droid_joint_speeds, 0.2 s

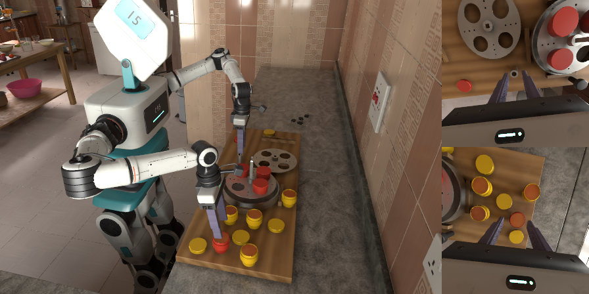R joints 119 62 -116 109 -84 78 -137, 467 -313 120, 16 1 -99, 3 -100 0, 66. L joints 113 36 -109 104 -73 81 -115, 442 148 125, 0 0 -100, 2 -100 0, 37. Torso joints 384. Base. Camera 652 -1007 832, -22 83 -51, 97 24 -1

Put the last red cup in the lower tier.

[0.05, 0.04, -0.22, -0.01, -0.04, -0.16, -0.07, 0.49, -0.06, 0.08, -0.06, 0.13, -0.10, -0.09, 0.05, 0.71, -0.002, 0.000, 0.000, 0.00]
